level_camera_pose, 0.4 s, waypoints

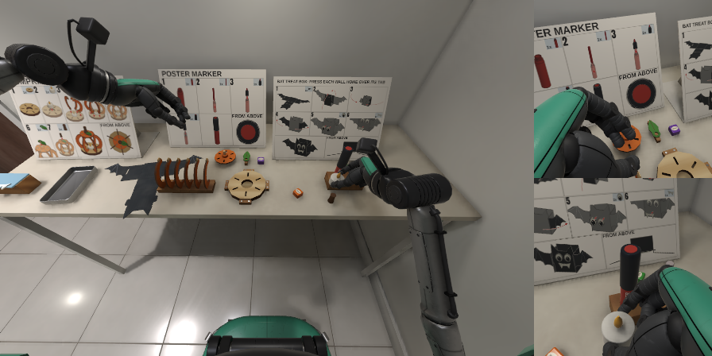R 202 370 340, -45 82 36, 57 -5 82, 20, tips 15 22 124, 15 69 125, 7 44 67, -10 41 59, -20 38 54. L -216 229 410, 58 82 1, 0 2 -100, 16, tips 15 -31 124, 24 -62 126, 6 -62 125, -10 -40 66, -21 -39 60. Base. Head 0 40. Camera 487, 0 74 68, 100 0 0
R551593335455582536557495582020t500500500i500500500m500500500r500500500l500500500 L446557352558582501500502400016t500500500i500500500m500500500r500500500l500500500 B500500500 E500500

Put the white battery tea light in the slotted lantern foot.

R510593342445582517522494597005t501512498i501489497l501500500 L446557352558582501500501400015 E501500
